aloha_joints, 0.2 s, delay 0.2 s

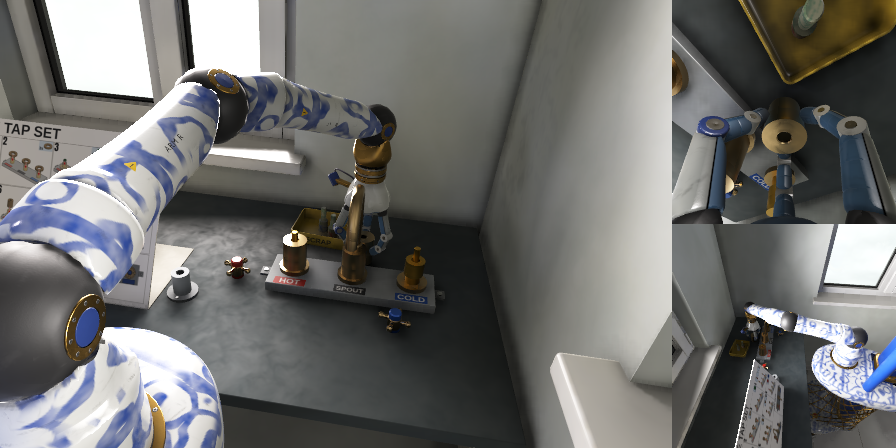R joints -17 76 -57 57 59 72 18, 669 -65 47, -1 0 -100, 66 -75 0, 40, tips 0 -27 146, 25 14 146, -24 14 146. Torso joints 559. Base. Camera -78 -299 564, 79 32 -52, 40 -91 6
[-0.303, 1.325, -0.998, 1.003, 1.026, 1.256, 0.309, 0.28, 0.000, -0.027, 0.146, 0.025, 0.014, 0.146, -0.024, 0.014, 0.146, 0.559, 0.000, 0.000, 0.000]

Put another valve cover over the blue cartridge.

[-0.228, 1.239, -1.018, 0.950, 0.962, 1.357, 0.287, 0.18, 0.000, -0.012, 0.140, 0.006, 0.003, 0.137, -0.004, 0.003, 0.137, 0.559, 0.000, 0.000, 0.000]
